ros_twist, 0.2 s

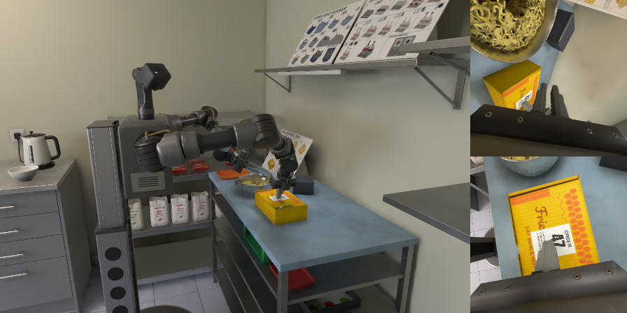R 612 -21 937, -3 43 -90, 100 7 0, 0. L 568 158 1015, 85 -28 -44, 47 3 88, 10. Base. Camera 99 -1309 1479, 23 94 -25, 97 -24 -1

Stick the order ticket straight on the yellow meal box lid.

right_twist: {linear: {x: -0.035, y: -0.004, z: 0.050}, angular: {x: 0.00, y: 0.00, z: 0.00}}
right_gripper: {position: 0.000}
left_twist: {linear: {x: 0.000, y: 0.000, z: 0.000}, angular: {x: 0.00, y: 0.00, z: 0.00}}
left_gripper: {position: 0.010}
cmd_vel: {linear: {x: 0.000, y: 0.000}, angular: {z: 0.00}}
